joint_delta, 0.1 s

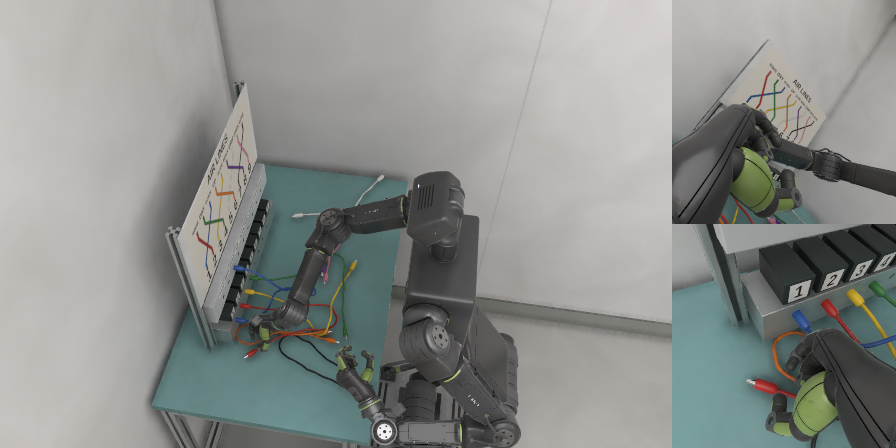R joints 70 -2 -97 75 -144 80 -34, 529 110 37, 22 44 -87, 67 -72 -20, 17, tips 17 24 107, 17 69 108, 6 44 74, -10 40 66, -21 39 59. L joints -48 14 28 134 143 -62 -31, 210 182 249, 8 -99 9, -87 -11 -49, 17, tips 17 -25 106, 17 -69 108, 6 -44 75, -10 -40 66, -21 -39 59. Torso joints 455. Base. Camera 93 999 1746, 13 -63 -77, -98 -18 -2

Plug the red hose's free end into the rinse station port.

R482467481480427544499501t500500500i500501500m500500500r500500500l500500500 L499500500503499502502501t500500500i500500500m500500500l500500499 T499 B500500500
